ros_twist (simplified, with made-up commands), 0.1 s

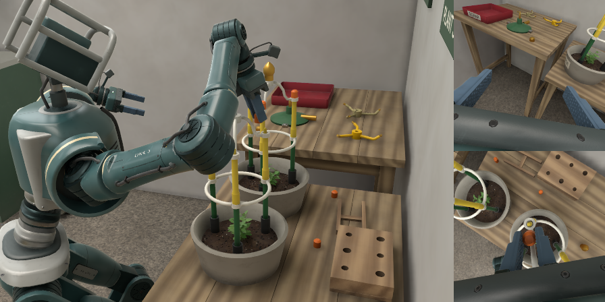R 454 -231 405, 35 1 -94, 2 -100 0, 19. L 319 401 265, 91 -23 -35, -28 -96 -9, 110. Base. Camera -28 -1110 776, 37 83 -42, 90 -43 -4

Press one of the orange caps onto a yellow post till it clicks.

right_twist: {linear: {x: 0.052, y: 0.000, z: -0.040}, angular: {x: 0.00, y: 0.00, z: 0.00}}
right_gripper: {position: 0.000}
left_twist: {linear: {x: 0.000, y: 0.000, z: 0.000}, angular: {x: 0.00, y: 0.00, z: 0.00}}
left_gripper: {position: 0.110}
cmd_vel: {linear: {x: 0.000, y: 0.000}, angular: {z: 0.00}}
